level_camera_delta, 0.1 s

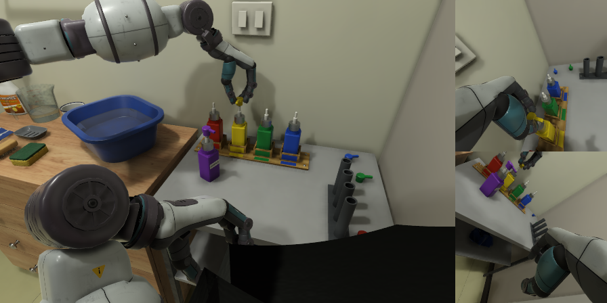R -19 395 248, 35 92 -17, 68 -12 72, 50, tips 22 23 154, 30 93 155, 6 93 154. L 30 307 744, 1 100 -8, -92 -2 -39, 15, tips 21 -39 153, 30 -76 155, 6 -72 154. Base. Camera 1306, -1 57 82, 100 2 0

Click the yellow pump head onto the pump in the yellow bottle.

R500500500500500500501t500500500i500499500m500500500 L499509501500500501485t501491498i500507498m500502499 B500500500
